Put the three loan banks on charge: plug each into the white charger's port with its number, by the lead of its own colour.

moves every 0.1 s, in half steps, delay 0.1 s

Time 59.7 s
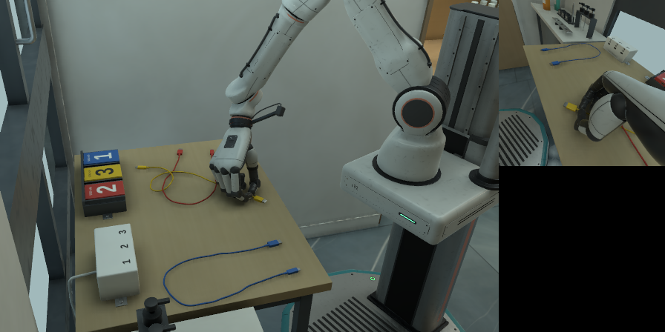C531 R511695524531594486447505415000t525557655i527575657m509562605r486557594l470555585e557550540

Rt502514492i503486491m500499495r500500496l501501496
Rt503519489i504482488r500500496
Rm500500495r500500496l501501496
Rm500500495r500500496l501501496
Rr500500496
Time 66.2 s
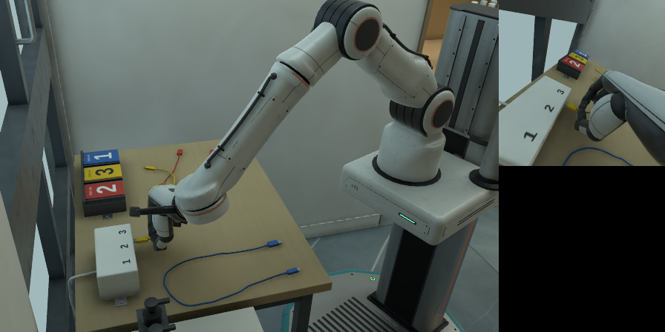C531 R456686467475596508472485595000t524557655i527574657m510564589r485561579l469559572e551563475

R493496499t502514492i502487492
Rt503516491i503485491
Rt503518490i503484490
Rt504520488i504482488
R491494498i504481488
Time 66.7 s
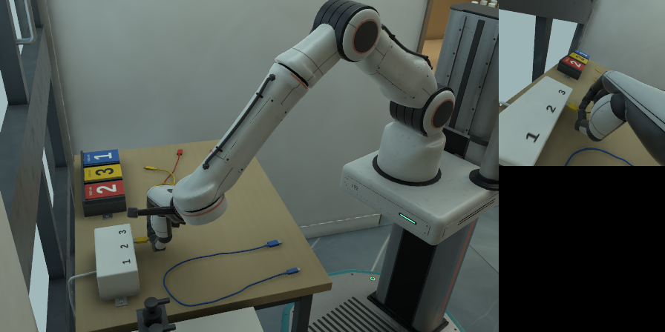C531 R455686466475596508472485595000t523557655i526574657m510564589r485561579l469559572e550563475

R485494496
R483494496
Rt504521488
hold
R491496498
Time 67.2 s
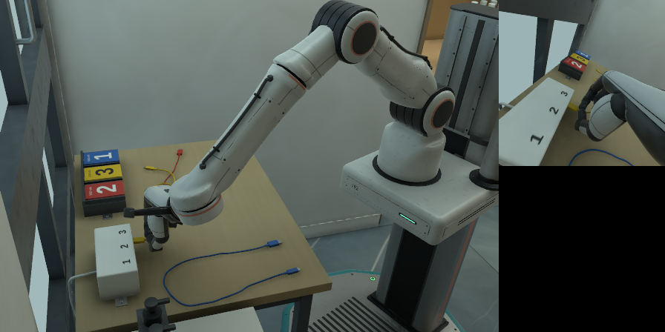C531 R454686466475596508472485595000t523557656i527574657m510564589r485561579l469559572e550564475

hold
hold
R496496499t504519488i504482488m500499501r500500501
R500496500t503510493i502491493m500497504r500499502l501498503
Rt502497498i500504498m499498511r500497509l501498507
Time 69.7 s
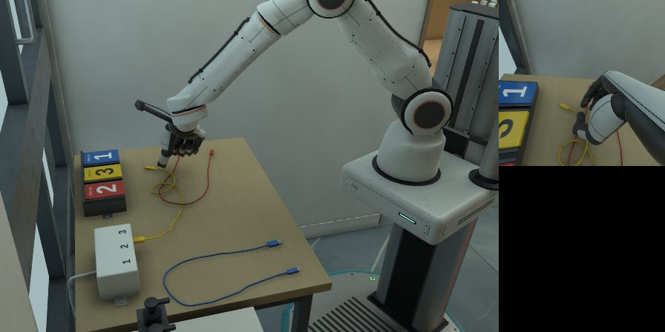C531 R449684551466594503515502599003t525549654i526585657m509561605r486557594l470555584e546554515

hold
hold
hold
R503498500
hold
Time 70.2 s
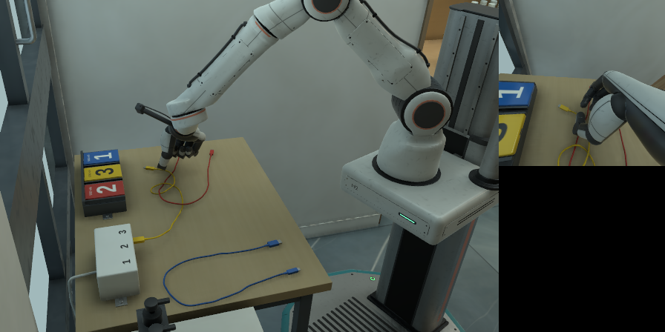C531 R449687553466594504516502599003t525549654i526585657m509561605r486557594l470555584e545556516

hold
R504498498
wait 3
R488510505500506500500
R475524508500508500500
R474530506500508500500
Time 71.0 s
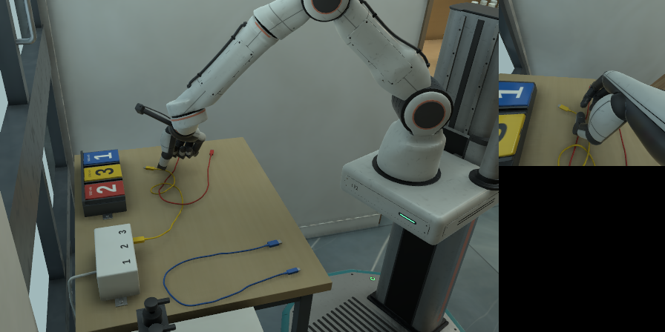C531 R448687553466594504517502599003t525549654i526585657m509561605r486557594l470555584e544557516

R483524504
R492520504
R499518502499502502500
R502510501
R503502500
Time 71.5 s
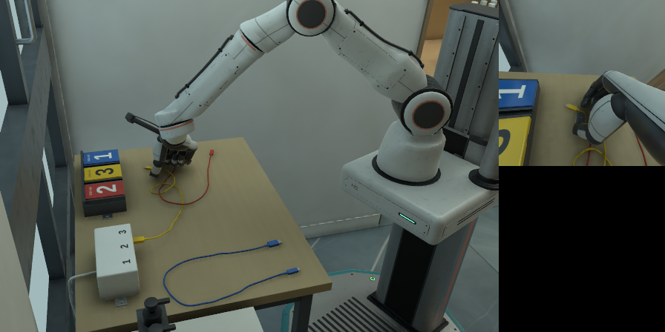C531 R444695554467594505521502598003t525549654i526585657m509561605r486557594l470555584e538564516

R503500500
hold
Rt500502500i500498500
Rt499504500i500496500
hold
Rt499504500i500496500
Ri500496501
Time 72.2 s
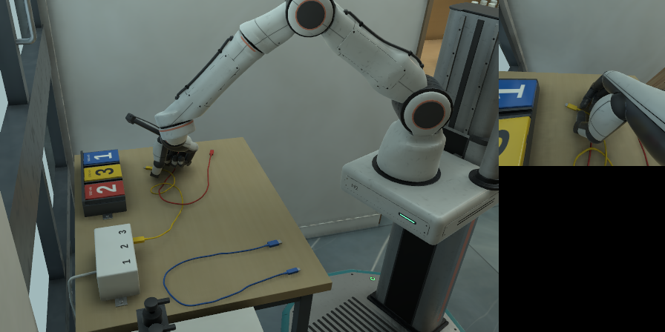C531 R444695554466594505522502598000t524552654i526581656m509561605r486557594l470555584e537564516

Rt500503501i500496501
Rt500503500i500495500
Rt500504500
Rt500504500i501495499
Ri501495499
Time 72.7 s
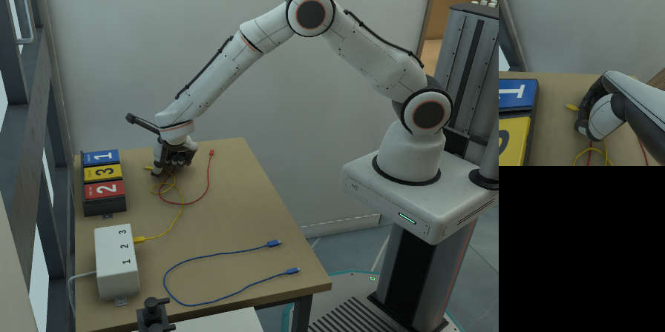C531 R444695554466594505522502598000t524557654i526576657m509561605r486557594l470555584e538564516

Rt500499500
Rt501506497i501493496m500501499r500500498l500501499
Rt502514493i503486492m500500496r500500496l501501497
Rt503520489i504482488m500500495r500500496l501501496
Rm500500495r500500496l501501496
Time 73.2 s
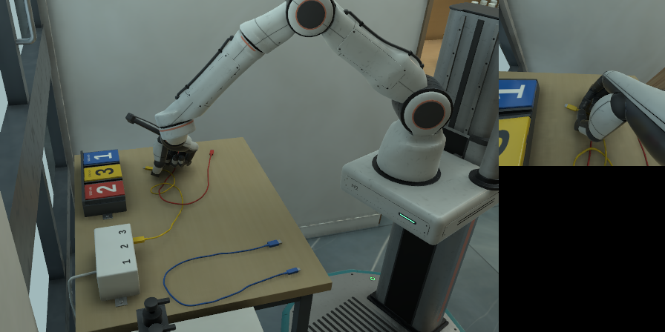C531 R444695554466594505522502598000t524557655i526574657m509562602r486557591l470556582e538564516

Rm500500495r500500496l501501496
Rm500500496r500501496l501501497
Rm500500496r500501496l500501497
Rm500500496r500501496l500501497
R503498500m500500496r500501496l500501497
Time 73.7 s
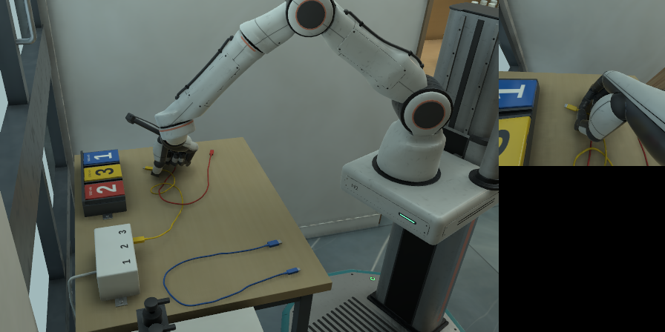C531 R444695554466594505522502598000t524557655i526574657m510562595r486558585l470558576e538564516

R503482497502500501500m500500496r500501496l500501497
R504464493500498500500t503518490i504483489m500501497l500501497
R505446488494486495500t502515492i503486491m500501497r499502498
R506440484488476490500t501511495i502490494m500502498r499502498
R507444477483466486500t501510495
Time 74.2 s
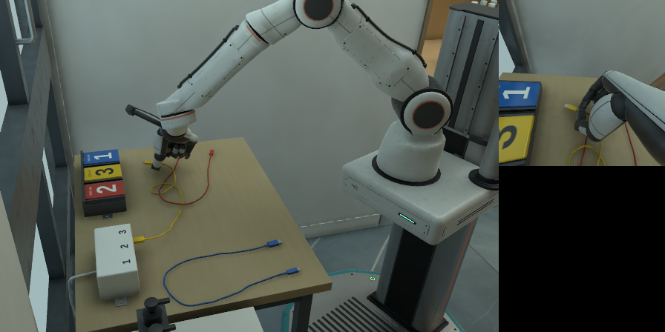C531 R444687552468595500515504599000t524557655i527574657m510563589r486560580l469559572e541560516

R507460467482460484500t502512494i503488493r500501499
R498480462482456484500t502514493i503486492
R487500460481456489500t502516491i502485490
R470512467481464494500t502518490i501483489
R460516476484474500500t503520489i504481488
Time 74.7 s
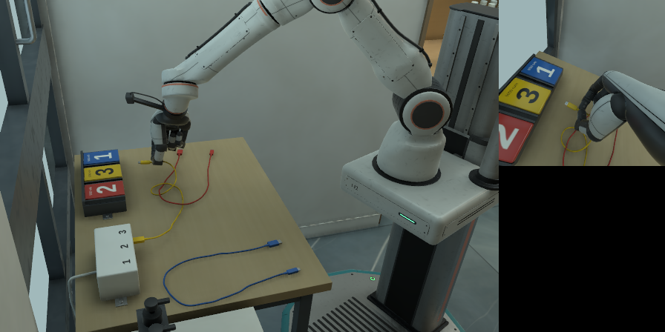C531 R444682541485596476479521596000t524557655i526574657m510564589r486561579l469559572e548552519

R460516485489484504500
R469512490
R484506494497498503500i504481487
Rt503518489i504482488
Rt503514492i503486491m499500499r499501499
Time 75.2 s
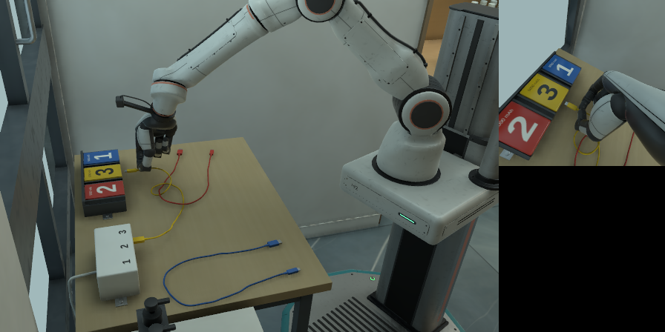C531 R435685538487594469469526591000t524558655i527574658m510564589r486561579l469559572e543558521

Rt502510495i502490494l500501499
R502498501
R499498502501502496500l501500500
R496496502503502490500m500500501l501499501
R494496500502502491500r500500501
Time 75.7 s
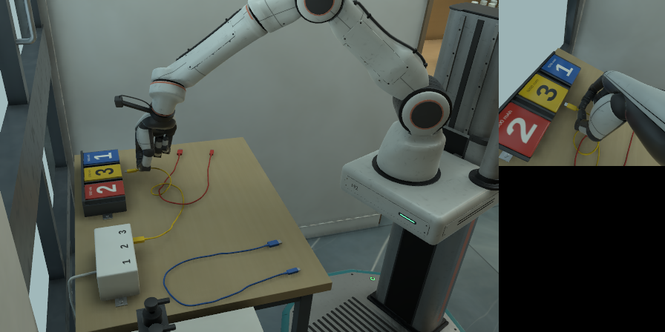C531 R435685538489594469471527592000t524557655i527574658m509564588r485561578l469560571e543558521

R494496500502502494500t502512494i502488493
Rt502514492i502486491
Rt501510495i501490494r500501499
hold
hold
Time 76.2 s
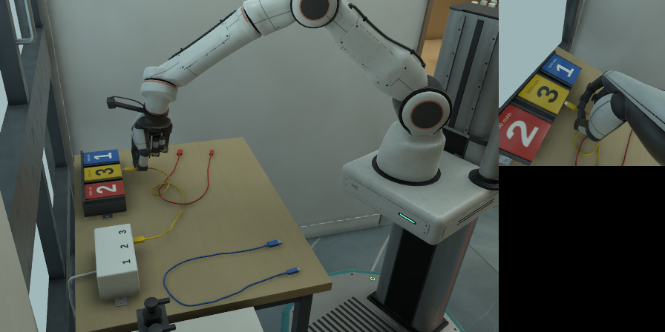C531 R434685538492595470473527593000t525557655i528574658m509564589r486561579l469559572e540561521

R501498498
hold
hold
hold
R502498501499500504500
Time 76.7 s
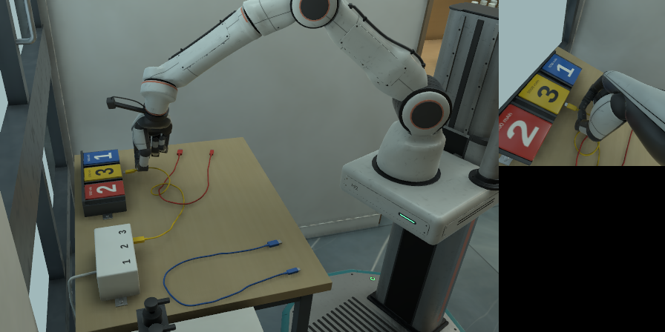C531 R434685538492595470473527593000t524557655i526574658m509564589r486562579l469559572e540561521

R500498500498502509500
R500498497498502509500
R497496497499502507500
R495498496
R493498496
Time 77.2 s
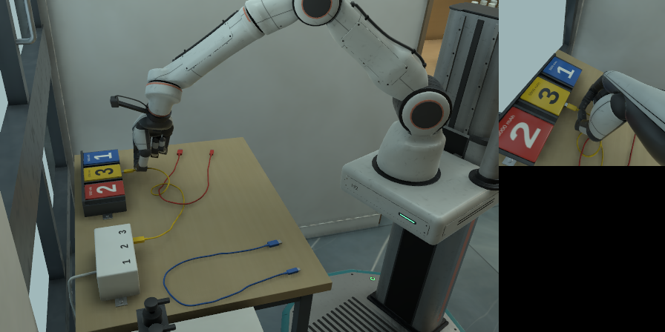C531 R433685538486594470473526593000t524557655i526574658m509564589r486562579l469559572e541560521

R493498496t502511494i502489493
Rt503513493i503487492
Rt503515492i503485491
Rt503517491i503483489
Rt502519489i501481487
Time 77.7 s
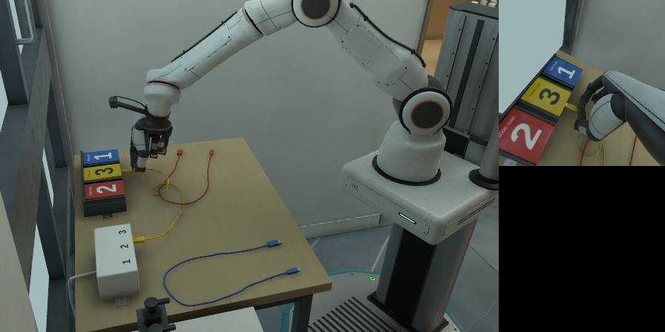C531 R432685538486594469473526593000t524557655i529575658m509564589r486562579l469559572e541560521

Rt504520488i503480486
hold
R497496497
R491496498
R488496495
hold
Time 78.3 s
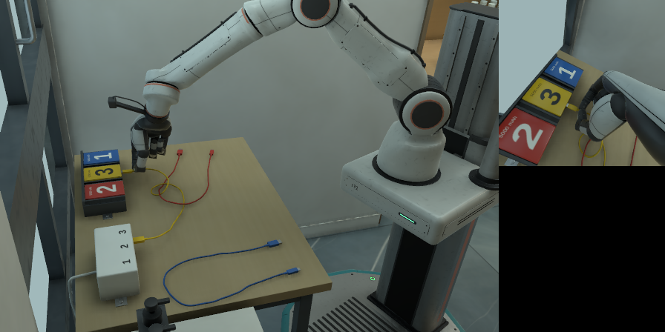C531 R432685537487594470473526593000t523558655i526575658m509564589r486562579l469559572e540561521

hold
hold
R498496499t504518490i504483488m500499502r500499501l501500501
R503496500t503507494i502493493m500497505r500497506l501500504
Rt502495499i500505497m500498513r500497511l501498507
R503494500t501491501i499510499m500499509r500497511l501498506
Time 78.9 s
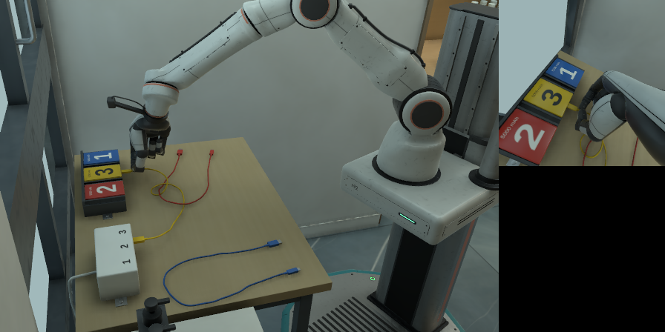C531 R431685537486594469473526593000t523558654i527575657m509562592r486559583l469559575e540561521

R509476502t501490501i498510500m500500505l500498504
R520460507501504498500t500494500i499506501m500500503r500500503l500499502
R534450521504518495500t500499500i500501501m500500503r500500502l500500502
R544454532504532493500m500500503r500500502l501500502
R540468536506548490500i500499500m500501503l501500502
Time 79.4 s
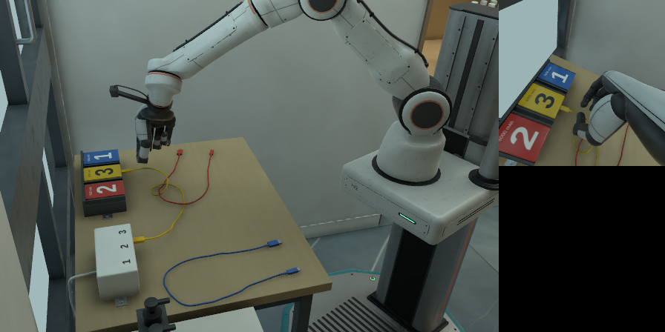C531 R436677540485595472481525595004t524548655i525586657m509561602r486557593l469557581e544557520

R534488534508562488500m500501503l500500502
R527498530509568489500l500499502
R525502529512568489500
R525504529514566493500l501499501
R525508529515566494500
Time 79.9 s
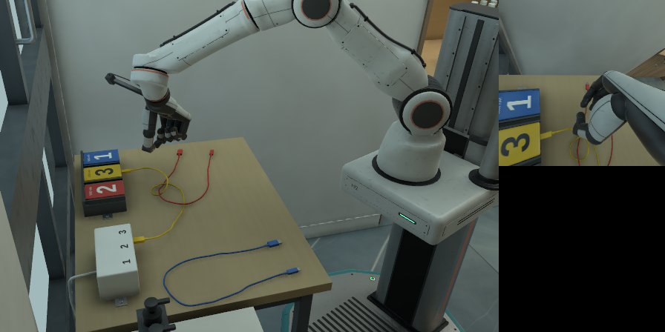C531 R444674550482598490539517590003t524549655i525585657m509562605r486557594l469556584e541560519

R525508529515566494500
R524510528515566497500
R524514528517566499500
R524518528518566500500
R521520528519564503500
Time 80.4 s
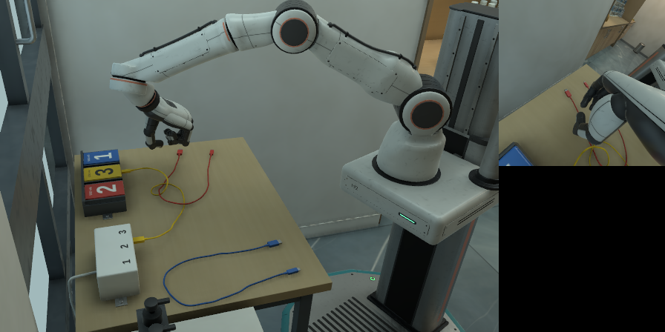C531 R450677559485598515585505552003t524549655i525585657m509562605r486557594l470555584e531575521

R521520528517562504500
R521524525516554503500
R520526522512542502500
R519528521507530501500
R516526521506518500500
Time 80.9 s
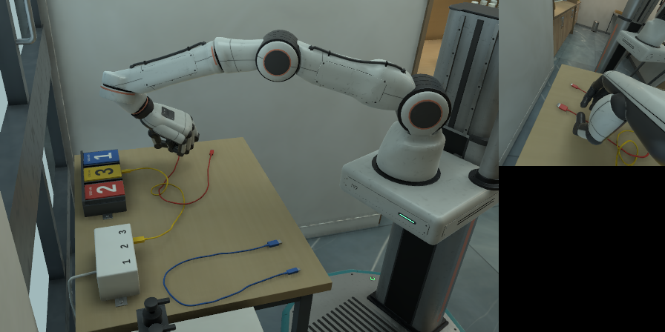C531 R455683567495594533600503506003t524549655i525585657m509562605r486557594l470555584e524594526

R512518513
hold
hold
hold
R501514511500502500500
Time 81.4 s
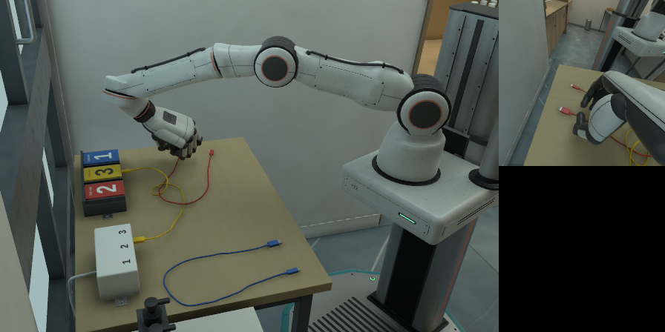C531 R456686570497593535600503501003t524549655i525585657m509562605r486557594l470555584e523598528

R500528521
R500534521
R500526513
R500520506
R502518504
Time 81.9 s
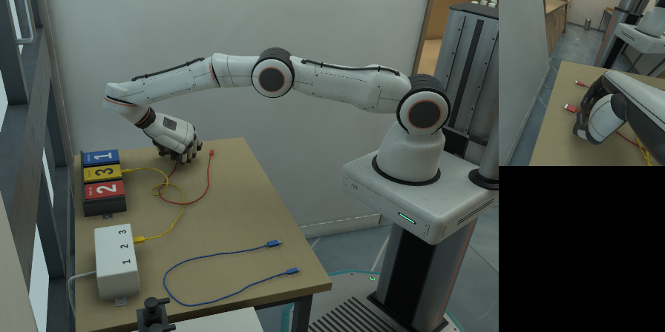C531 R456693574498593535600503500003t524549655i525585657m509562605r486557594l470555584e522606530

R502510501
hold
hold
Rt500504500i500495500
hold
R503502500500502500500t500504500i500495500
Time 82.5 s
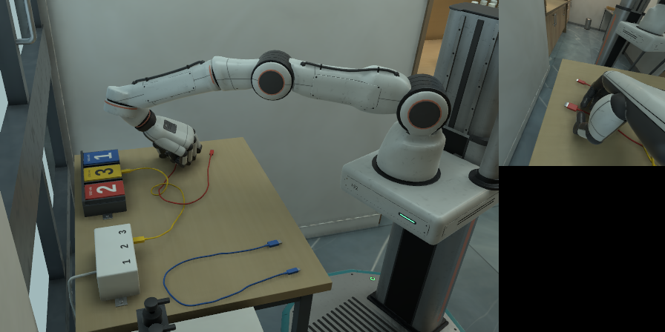C531 R456695574497593536600503500000t525551654i526582656m509562605r486557594l470555584e522608530

Rt500503500i501495500
Rt500503500
Rt500503500i501495500
Rt499503500i500496500
R503500500t499503500i500496500
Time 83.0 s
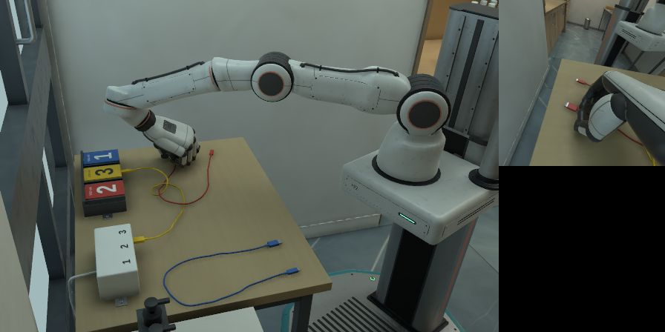C531 R456695574498593536600503499000t525556654i527576656m509562605r486557594l470555584e522609530

Rt499503500i500496499
Rt500502499
Rt501510495i502490494m500500496r500501496l500501497
Rt502516491i503483490m500499495r500500496l501501496
Rt503519489i504481488m500500495r500500496
Rm500500495r500500496l501501497
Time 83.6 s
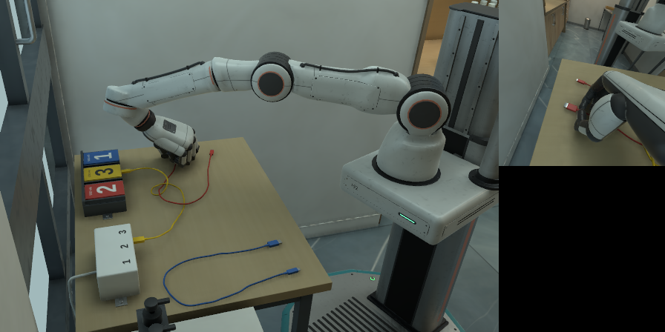C531 R456695574498593536600503499000t525557654i527575657m509562602r486558591l470556582e522609530

Rm500500496r500500496l501501497
Rm500500496r500501496l500501497
Rm500500496r500501496l500501497
R503488497499494502500m500500496r500501496l500501497
R498462493497486500500m500500496r500501496l500501497
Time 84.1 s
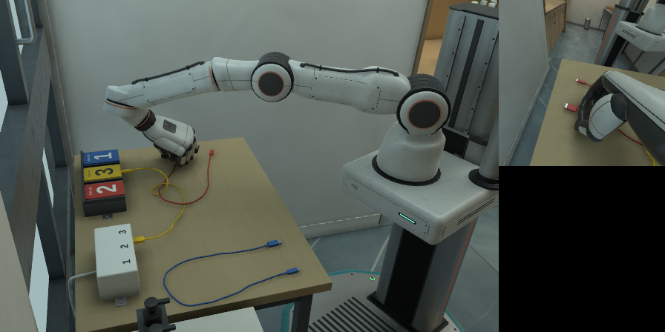C531 R456695574498593536600503499000t524557654i527574657m509562595r486558585l470558577e522609530

R490432484496474502500
R482416475494460500500m500501497r499501497l500501498
R477416468493450499500
R476430467494446498500m500502498r499502498
R474442465495446496500
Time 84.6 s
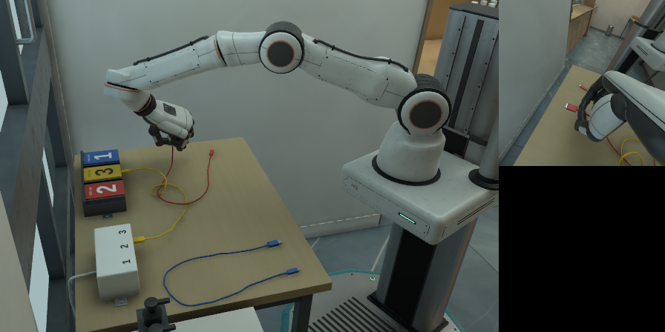C531 R451679569487595529596504529000t524557655i527574657m509563590r486559580l469560573e526586525

R472452465497446497500
R470458467497446497500
R472460465495446496500
R470460464497446497500
R472460465498446496500
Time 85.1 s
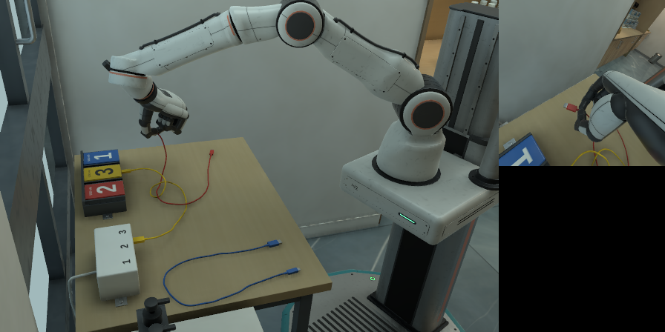C531 R442667559479597515568504573000t524557655i527574657m509564589r485560579l469560573e534570518

R473462461498446496500
R471462454498446496500
R473466445498446496500
R473472433498446496500
R478480418498450496500
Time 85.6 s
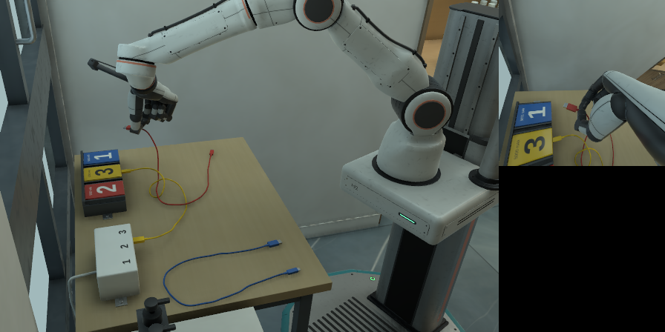C531 R434658546479598502523503597000t524557655i527574657m509564589r485560579l469560573e541559514

R481490405498454496500
R484496398500458497500
R489500396500462497500
R499504397498466499500
R515510402498472499500
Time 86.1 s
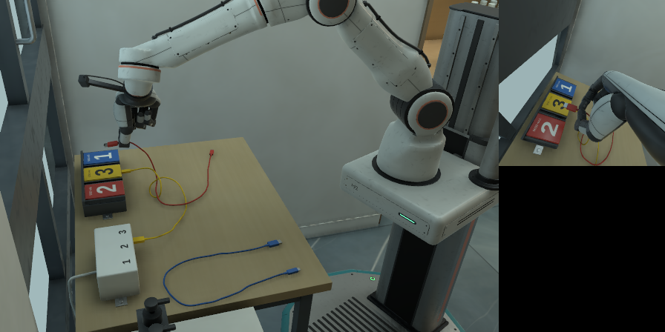C531 R428656520485599494480503598000t524557655i527574657m509564589r485560579l469560573e545556506

R535516406498482499500
R553522416498492499500
R565528424
R571530426
R571530429497502500500
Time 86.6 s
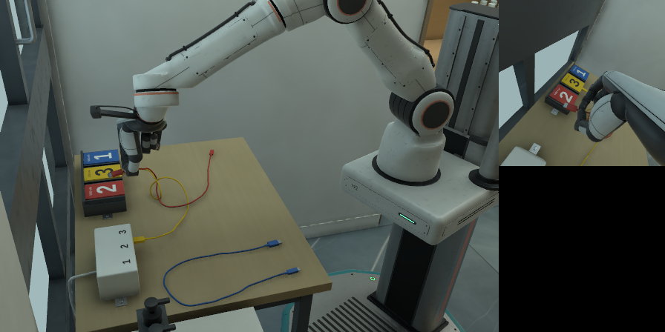C531 R439661496487599492466503594000t524557655i527574657m509564589r485560579l469560573e551551498

R571530429
R571532429498502499500
R569532428
R568532429500504497500t503517491i504483489r500501499
R569532428t503519489i504481487
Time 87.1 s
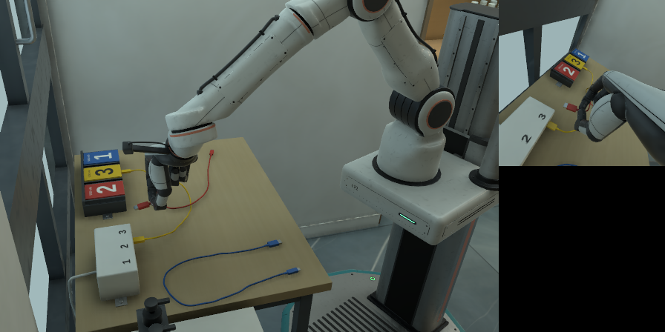C531 R457670476486599492468503595000t524557655i527574657m509564589r485560579l469560573e558548490

R551540428502504501500t503517491i504483489
R520554430505508504500t503519489i504481487
R489558441505510504500
R473548461503510505500
R475528484502508504500
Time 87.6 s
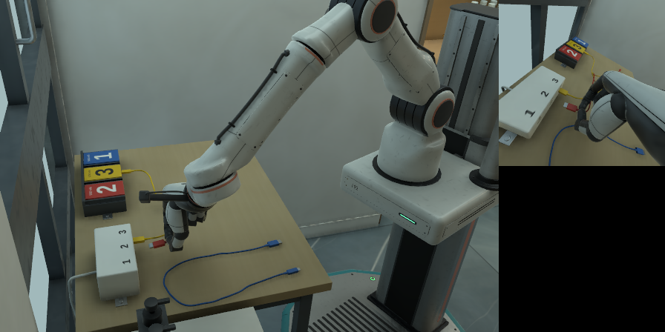C531 R466683457483599496474499597000t524557655i527574657m509564589r486561579l469560572e556557477

R487510497
hold
Rt502517490i503483488
Rt502513493i503486492m500500499l500500499
Rt501509495i501490494r500501499
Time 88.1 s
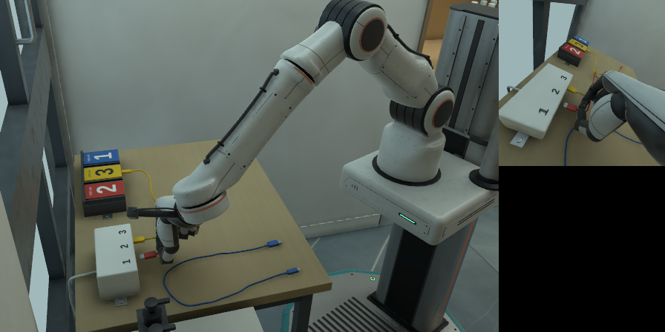C531 R462686455482598498477498597000t525557655i527574657m509564589r486561579l469560572e553562474

hold
R499498502
Rm500500501
hold
R500498503
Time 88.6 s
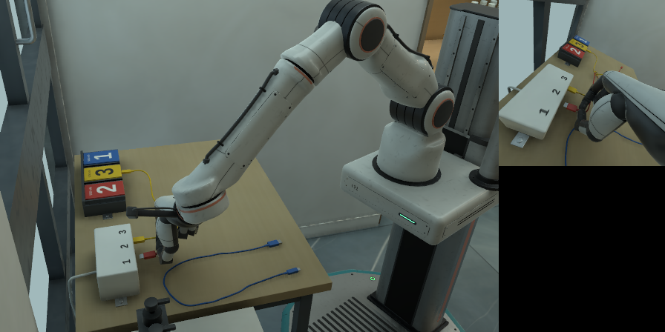C531 R462686455482598498477498597000t524557655i526574657m509564588r486562578l468560571e553562474

hold
R502498501500500503500
R502496501499498507500
R502494501498498512500
R499494502498498512500
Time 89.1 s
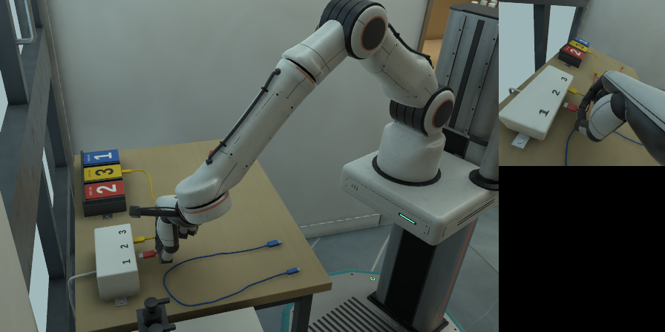C531 R462686455478598497476497597000t524557655i526574657m509564589r486562578l468560571e553561474

R497496500498498509500
hold
hold
R496496499
R491496498501502498500
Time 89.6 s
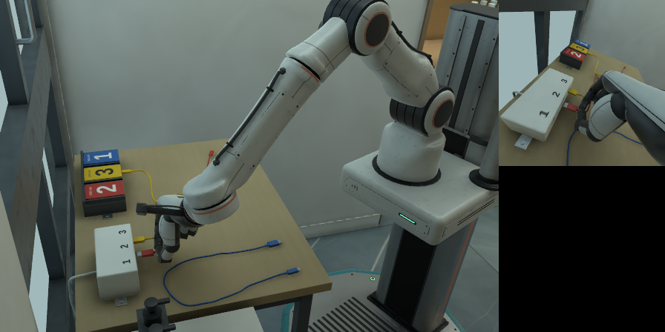C531 R461686455473596496476497597000t524557655i526574657m509564589r486562578l468560571e554560474

R488498498
R488498498
R490496499t501510495i502490494r500500501l501500501
Rt502512494i503488493
Rt503514493i503486491
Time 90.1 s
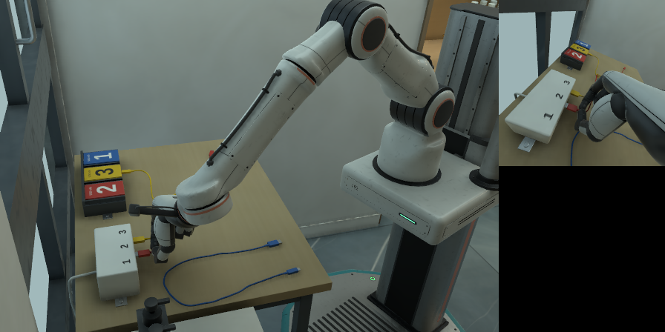C531 R459685455474597497477497597000t524557655i526574657m509564589r486562579l469560572e553562474

Rt503516492i503484490
Rt503518490i501482488
R496498499t505520489i504480487
R493498499
R490498497
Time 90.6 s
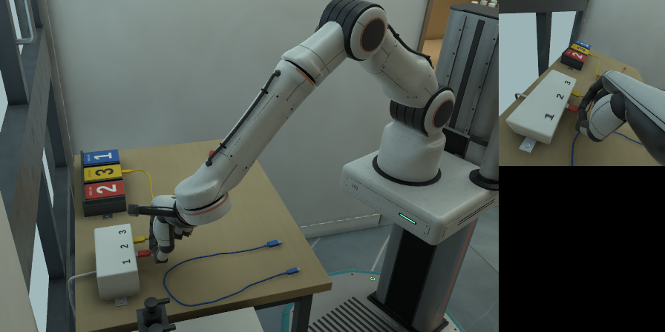C531 R458686455474597497477497597000t522557655i526575658m509564589r486562580l469560572e553562474

R485496496
R485496496
hold
R488494498499498502500
hold
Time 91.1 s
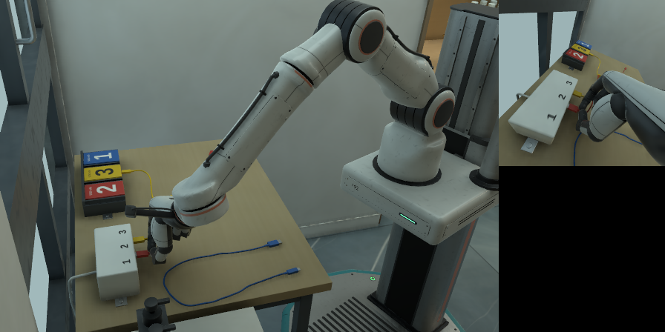C531 R457686454474596497476497597000t521557655i526575658m509564589r486562580l469560572e552563473

hold
R493494499
R490490497
hold
hold
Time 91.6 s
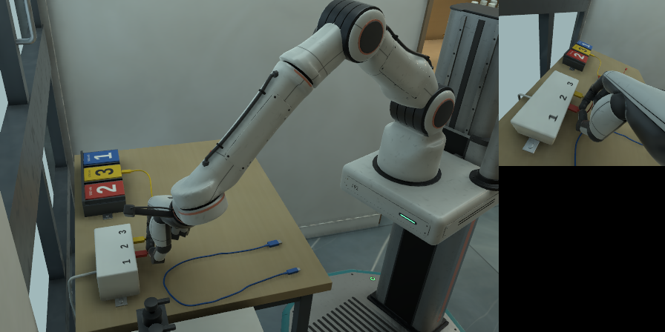C531 R457685454474597497476497597000t521557655i526575658m509564589r486562580l469560572e552563473

hold
R494496500t506518490i504482488m500500501r499499501l501499501
R497496500t505508494i502493493m500497505r499500504l501498505
Rt504496499i500505497m500497509r500495508l501497509
R499492502t503492500i499510499m499499514r500498507l501497509
R505476504500502500500t502491501i498510501
